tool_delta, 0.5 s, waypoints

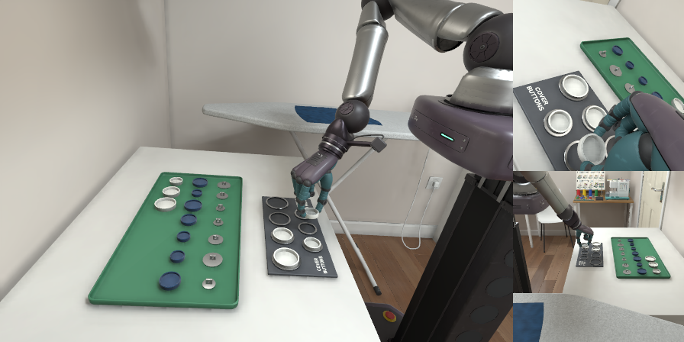R 158 368 568, 5 99 -9, -85 -1 -52, 20, tips 15 22 124, 15 69 125, 7 45 63, -10 43 56, -22 42 51. Camera 433, 4 44 90, 100 -8 0

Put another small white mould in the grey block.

R496500534501500499485t501509499i502491498m500500500r500500500l501499501
